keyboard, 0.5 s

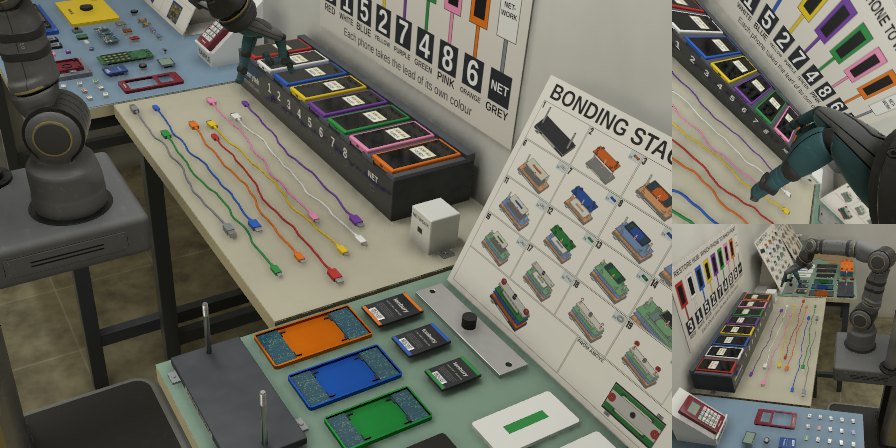R -111 560 1370, 0 100 0, 88 0 47, 61, tips 13 -11 103, 13 89 104, 5 37 63. Base. Camera 802, 1 54 84, 100 -2 0

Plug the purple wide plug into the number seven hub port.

> f8
